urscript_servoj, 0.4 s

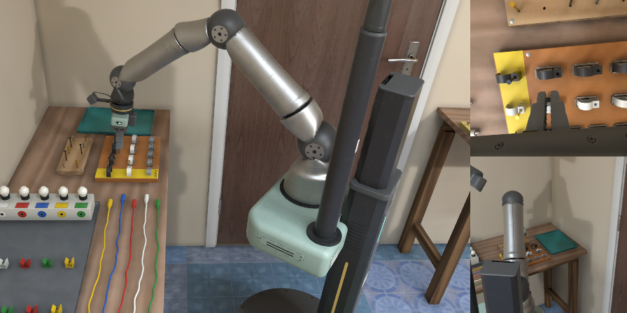R joints -12 42 1 87 3 46 -27, 629 138 83, 7 7 -100, 60 -80 -1, 5. Torso joints 458. Base. Camera -283 1067 866, 40 -75 -53, -85 -52 8
servoj([-0.2032, 0.7384, 0.0134, 1.5181, 0.0559, 0.8041, -0.4673])
rq_move(243)
set_torso([0.458])
set_base([0.000, 0.000, 0.0000])

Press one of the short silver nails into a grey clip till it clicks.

servoj([-0.1069, 0.5886, 0.0413, 1.8014, 0.0815, 0.6867, -0.5628])
rq_move(255)
set_base([0.000, 0.000, 0.0002])
